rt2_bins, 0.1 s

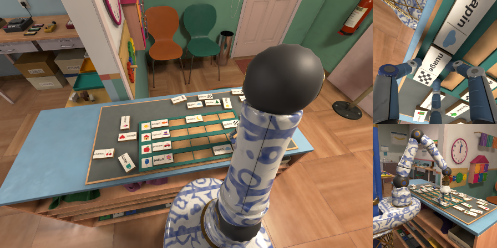R 341 -174 37, -1 -1 -100, 100 0 -1, 46, tips 0 -36 147, 22 17 145, -22 17 145. Base. Camera 14 138 663, 61 -11 -79, -18 -98 0

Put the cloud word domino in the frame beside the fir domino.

0 128 128 129 128 128 128 142 128 126 128 130 130 128 125 130 128 128 128 128
